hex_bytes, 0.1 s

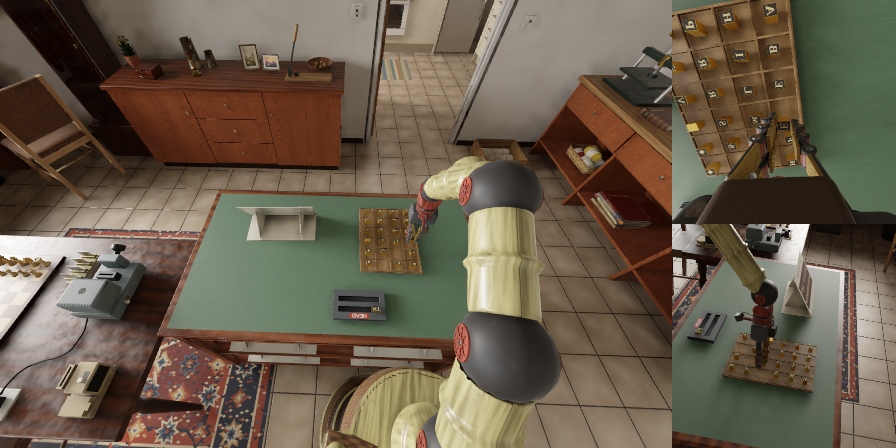R 313 867 571, 0 100 0, 99 0 -15, 19. Base. Camera 944, 0 81 59, 100 0 0

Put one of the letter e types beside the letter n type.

6DD78C7DE81580394FE56800800800
